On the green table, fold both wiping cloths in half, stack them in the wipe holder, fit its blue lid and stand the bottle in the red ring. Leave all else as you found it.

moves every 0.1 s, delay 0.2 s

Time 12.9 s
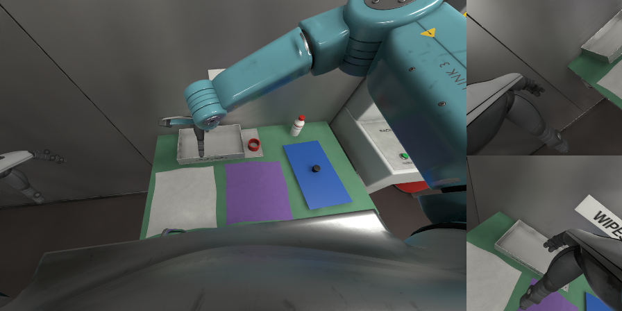C558 R473605325483596479498521598096t515488623i524605624m506606625e549524315 L371602292500600500512500401096t515512623i524395624m506394625e370549196 E493558

R481502451455530526500e525531502
R481491454449536526500e530532500
R482483461443541525500e532538497
R484473475437545523500e535541493
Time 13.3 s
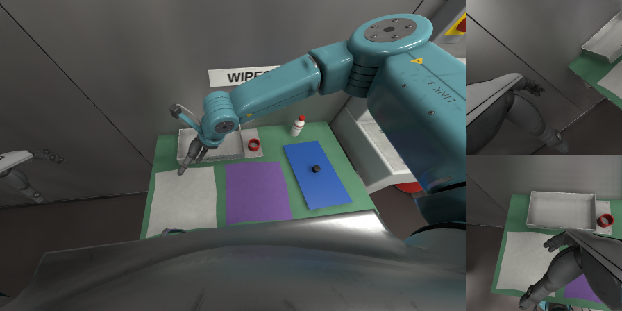C558 R462605301431550447515581557096t515488623i524605624m506606625e560539316 L371602292500600500512500401096t515512623i524395624m506394625e370548196 E493558

R490468492431548521500e537541488
R499470509426549519500e539542483
R510476526423550517500e540541478
R523488540421550516500
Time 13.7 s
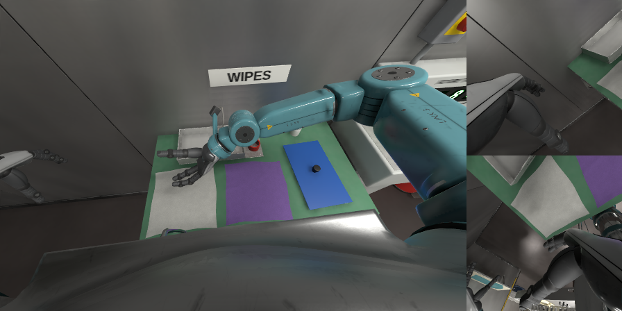C558 R456592296402492484497595469096t515488623i524605624m506606625e572551313 L371602292500600500512500401096t515512623i524395624m506394625e370548196 E493558

R536503547421550516500
R548519548422550517500e539529466
R559533543425550517500e537523464
R568545534430550518500e536519462
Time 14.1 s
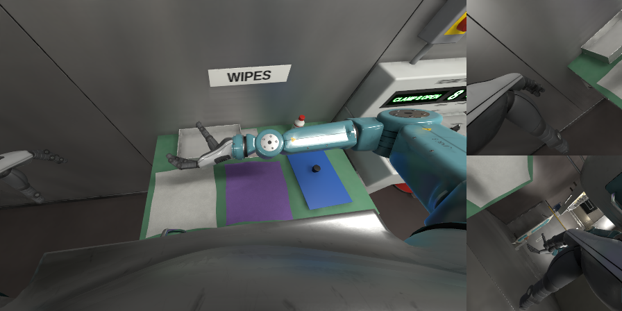C558 R472592320431511572428499431096t515488623i524605624m506606625e592569300 L371602292500600500512500401096t515512623i524395624m506394625e370548196 E493558

R574554521436550517500e533514463
R576556508442549515500e530508464
R576555496449548513500e527503466
R574551486457547510500e524499470
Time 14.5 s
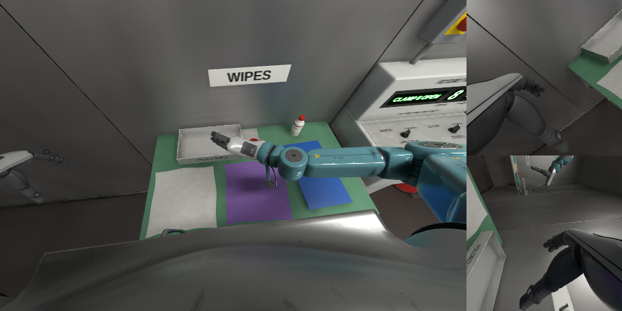C558 R504615329476573564416451524096t515488623i524605624m506606625e607574284 L371602292500600500512500401096t515512623i524395624m506394625e370548196 E493558

R569544478464544507500
R562536473470540504500
R554529472476534501500
R544521474481528500500
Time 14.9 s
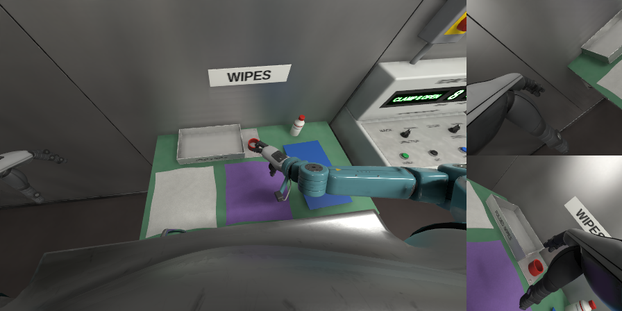C558 R534635319494597524460476588096t515488623i524605624m506606625e616573272 L371602292500600500512500401096t515512623i524395624m506394625e370548196 E493558

R534515478486522499500
R524510484491515498500
R513505491495509498500
R505501497
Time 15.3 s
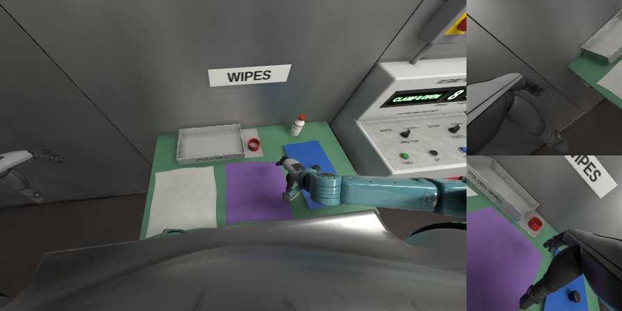C558 R550642309499600503492497600096t515488623i524605624m506606625e620571267 L371602292500600500512500401096t515512623i524395624m506394625e370548196 E493558

hold
R500500500
hold
Rt500502501i500494501m500497500 L502501500t500498501i500506501m500503500
R500501500t500508501i500489501m500492500 L512505503t500492501i500511501m500508500e500507503
R500502500t500512501i500486501m500488500 L524510505500501500500t500488501i500514501m500512500e500513506
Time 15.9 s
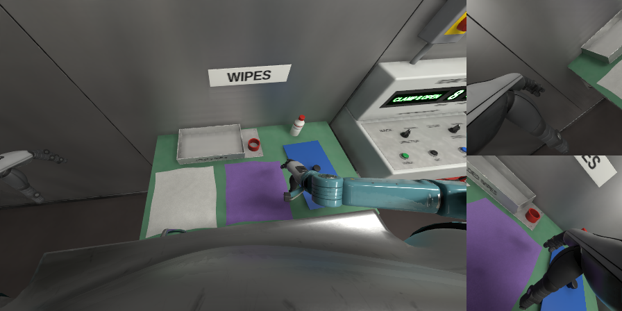C558 R551643308500600501495499600096t515488623i524605624m506606625e620571266 L371602292500600500512500401096t515512623i524395624m506394625e370548196 E493558

R500504500t500513501i500488500m500488500 L535515508t500487501i500512500m500512500e499516510
R500504500i500489500m500488500 L543518509500502500500i500511500m500512500e499519515
R500504500t500505499i500496500m500489500 L547519510t500495499i500504500m500511500e496513521
R500504500t500503498i500496500m500495500 L547520510501501500500t500497498i500504500m500505500e491500528
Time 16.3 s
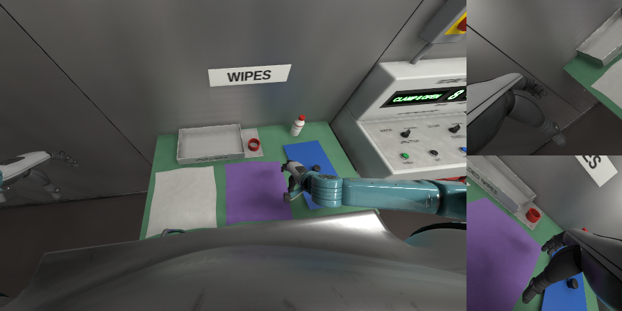C558 R551644308500600501495499600075t515501626i524589626m506593625e620571266 L382607294500600500511500401075t515499626i524411626m506407625e370555200 E493558

R500504500t500507499m500496500 L540517508501501500500t500493499m500504500
R500503500t500505501i500495500m500497500 L532514505t500495501i500505500m500503500e490487528
R500502500t500501500i500499500m501498500 L526512503500501499500t500499500i500501500m500502500e496498523
R500502499t500502500i500499500 L526513503t500498500i500501500e505525514
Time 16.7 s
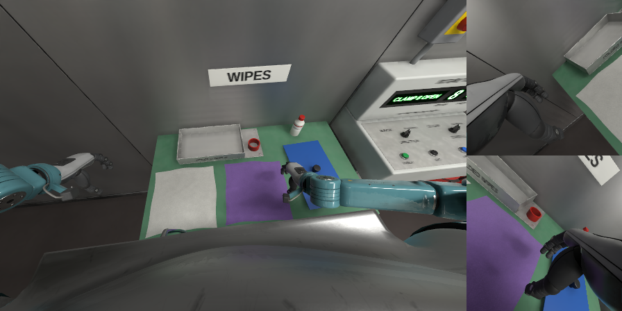C558 R551645308500600501495499600064t515506624i524584626m506586625e620572266 L399614298499600500510500400064t515494624i524416626m506414625e367554210 E493558

R500503499t500512499i500496500m500495499 L536517505500501499500t500488499i500504500m500505499
R500504500t500501500i500501500m499500500 L546519506t500499500i500499500m501500500
R500505501t500499500m500501500 L550520507500502500500t500501500
R500505500 L550521507
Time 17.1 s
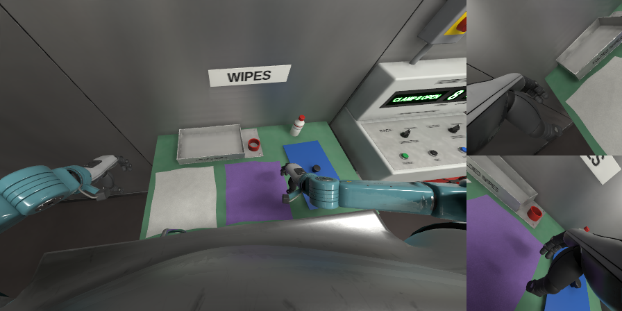C558 R551647308500600501495499600056t515511625i524582626m507583625e619573266 L411620300500600500509500400056t515489625i524418626m506417625e369564217 E493558

R500505500 L550521506500501500500m500499500
R500505500 L551520504501501500500
R500506500 L550521504
R500506499 L550521504500501500500
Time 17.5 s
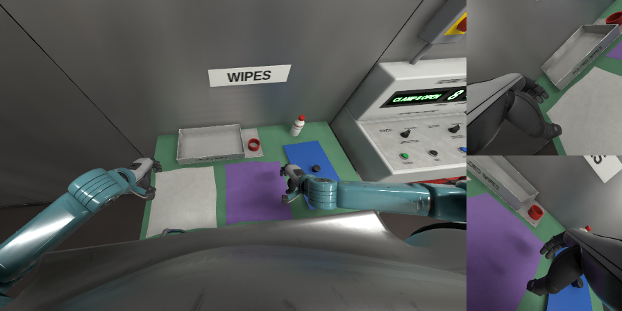C558 R551649308500600501495499600058t515511625i524583626m507583625e619574266 L436630303500600501507501400058t515489625i524417626m507417625e389594226 E493558

R500505499 L550521503
R500505500 L550521502500501499500e539520511
R500506500 L550521502e538516510
R500506500 L549521502e540514509
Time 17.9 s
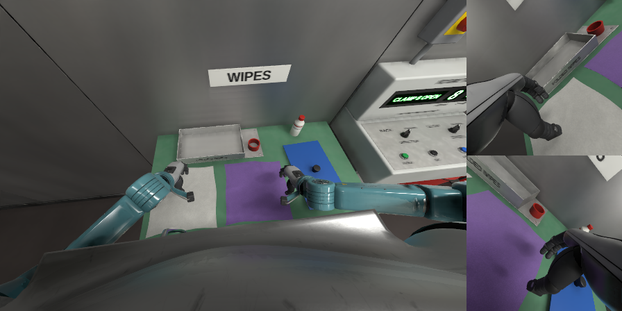C558 R551651308500600501495499600058t515511625i524583626m507584625e618575266 L455638304499600501506501400058t515489625i524417626m507417625e404603230 E493558

R500505500 L549520501e541512507
R500506500 L549520501e538508509
R500506500 L548520500e535504512
R500505500 L544518499e533503510
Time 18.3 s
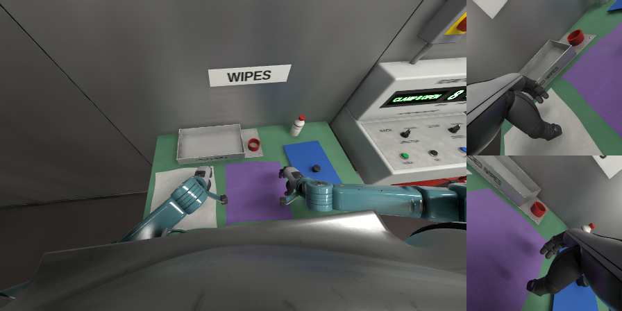C558 R551653308500600501495499600058t515511625i524583626m507584625e618576265 L476647305500600501505501400058t515490625i524417626m507417625e421610234 E493558

R500504500 L536514499501501500500
R500503500 L526510500
L513506500
hold
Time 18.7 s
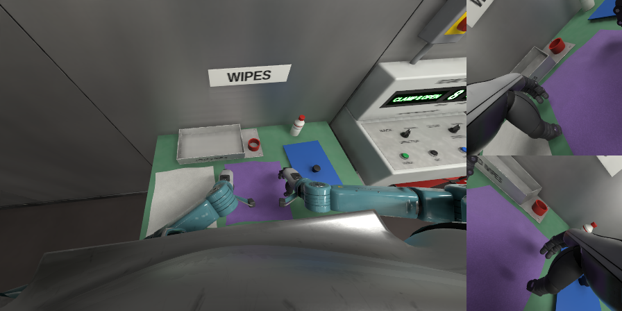C558 R551656308500600501495499600058t515511625i524583626m507584625e617577265 L495655305500600501505501400058t515490625i524417626m507417625e435611238 E493558

hold
hold
R500502500 L500501500
R500508501499500501500 L500507500499500500500
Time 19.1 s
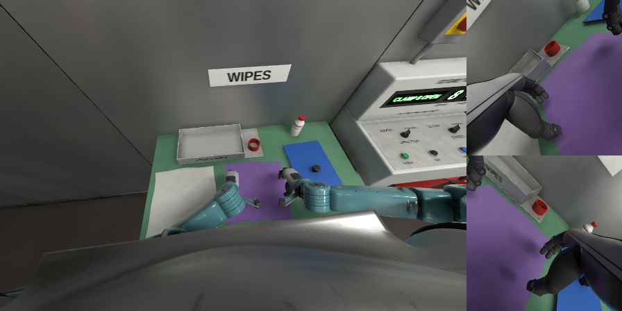C558 R551656308500600501495499600058t515511625i524583626m507584625e617577265 L498656305500600502505502400058t515490625i524417626m507417625e438611239 E493558

R499513501 L499513500
R499515501 L499515499
R499514500 L499515499
R500511500 L500512500
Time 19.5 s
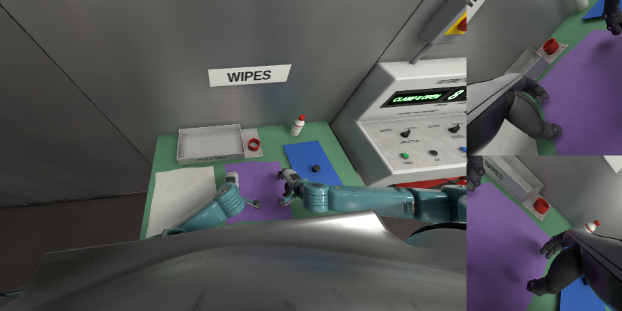C558 R551660308499600500495500600058t515511625i524583626m507584625e615579265 L498660305500600501505501400058t515490625i524417626m507417625e438611238 E493558

R500508500 L500508500
R501506500 L500506500
R501505500 L500505500
hold
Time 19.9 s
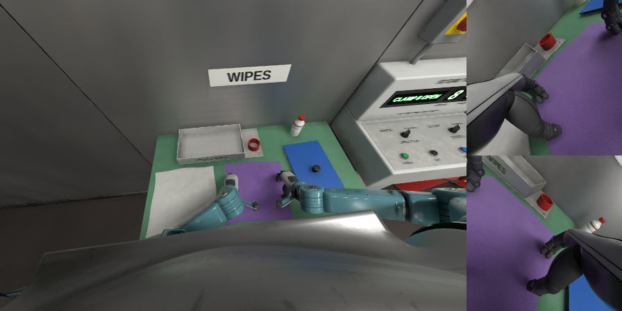C558 R551664308499600500495500600058t515511625i524583626m507584625e614581265 L498664305500600501505501400058t515490625i524417626m507417625e438611238 E493558

R501504500
R501503500 L499504499
L499503499500500500500
R501502499t500501500m500501501
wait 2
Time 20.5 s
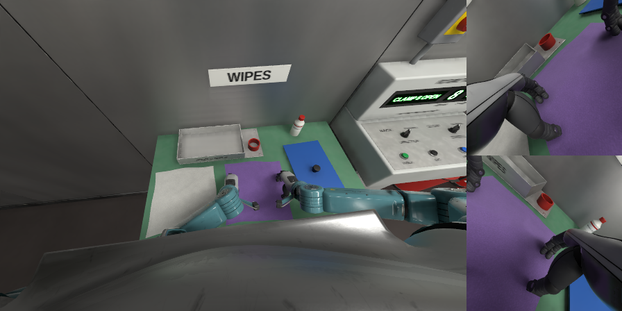C558 R551664308499600500495500600058t515510624i524583626m507583625e614581265 L498664305500600500505500400058t515490624i524417626m506417625e439611238 E493558

Rt500504500i500497500m500497501 Lt501496500i500503500m500503501
Rt500509500i500491500m500491500 Lt500491500i500509500m500509500
Rt500512500i500488500m500488500 L500502500t500488500i500512500m500512500
Rt500511500i500488500m500494500 L500503499t500488500i500512500m500506500
R501503499t500501500i500499500m500499500 Lt501496499i500502499m500502499
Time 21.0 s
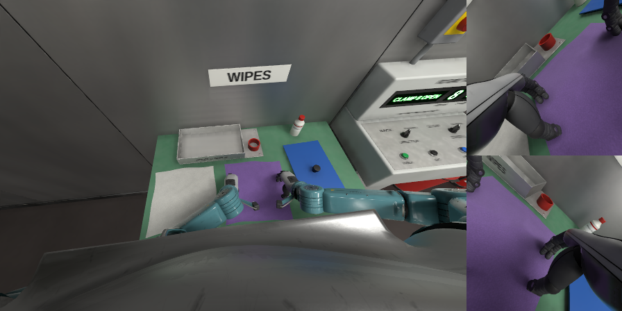C558 R551664308499600501495499600054t515512625i524580626m507582626e614581265 L498664305500600501505501400055t515488625i524420626m506418626e439611238 E493558

Rt501510499i500496499m500495499 Lt502487498i499505499m500505499
R501503501t501518496i499493498m499490497 Lt502479496i499508498m500510498
Rt502523495i499489498m499488497 L499502501t502477495i499510498m500511497
R501502502t502523495i499491498m500490497 Lt502481496i499509498m499509498
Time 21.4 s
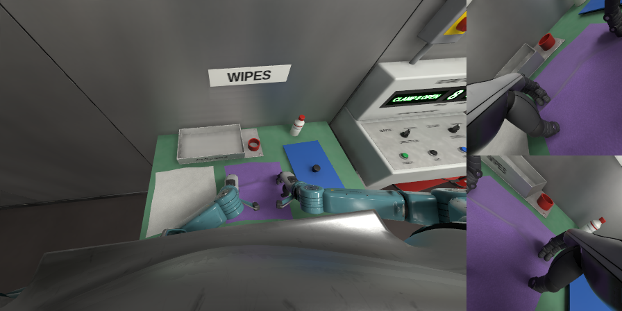C558 R551664308499600500495500600042t515516625i524570625m507575625e614581265 L498664305500600500505500400039t515482624i523430625m507426625e439611238 E493558

Rt501515497i499493499m500493499 Lt501489497i499509498m499507498
Rt500508498i500493498m500494499 Lm500505500
Rt500505499i500494499m500495500 Li500505500m500504500
Rt500501500i500496500 Lt500499501
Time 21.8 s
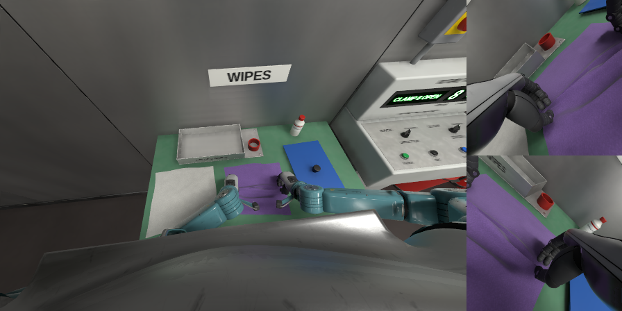C558 R551665308499600500495500600006t517540620i522560623m506563622e614581265 L498665305500600500505500400005t517460620i522441623m506438622e439611238 E493558

Rt499496502i500499501m500500501 Lt499503502i501501501m500500501
Rt499496502i500499501m500499501 Lt499502502i500502501m500501501
R500499499t500498502 L500499500t499500501i500502500m500502501
Rt500501500i500498500m500498500 Lt500498500i500503500m500503500
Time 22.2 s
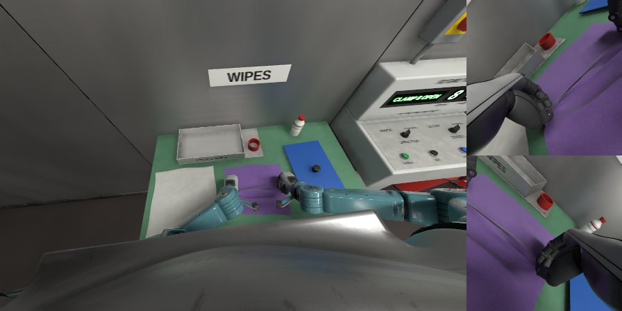C558 R551665308499600500495500600003t516540621i523556624m506559623e614581265 L498664305500600501505501400004t516461621i523443624m506440623e439611238 E493558

Rt500502500i500497500m500497500 Lt500497500m500503500
Rt500502500 Lt500497499i500503499
Rt500502500m500498500 Lt500496499i500504499m500502499
Rt500503500i500497500m500498500 L500500500m500503499
